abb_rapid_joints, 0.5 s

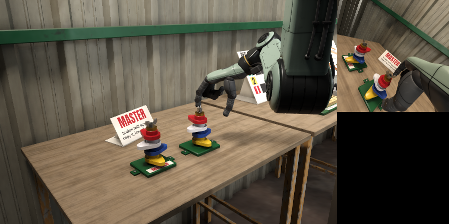R joints 38 -1 105 47 -88 -70, 497 -110 151, 17 13 -98, 78 59 21, 52, tips 19 9 149, 20 108 150, 8 52 90, -13 48 80. Torso joints 820. Base. Camera -238 414 427, 86 -42 -31, -44 -90 -3
MoveAbsJ [37.6,-0.9,104.5,46.9,-87.8,-70.0], vmax, fine, tool0;
g_MoveTo 52.2;
Set_thumb [19.4,8.7,148.7];
Set_index [20.3,107.7,149.8];
Set_middle [8.2,52.4,89.8];
Set_ring [-13.5,48.3,80.1];
Set_torso [819.7];
Set_base [0.0,0.0,0.0];

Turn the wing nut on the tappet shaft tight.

MoveAbsJ [40.3,-6.1,109.9,47.4,-89.7,-71.5], vmax, fine, tool0;
g_MoveTo 49.6;
Set_index [19.2,101.9,150.4];
Set_middle [8.2,52.4,89.1];
Set_ring [-14.0,48.3,79.8];
Set_base [0.1,0.0,0.0];
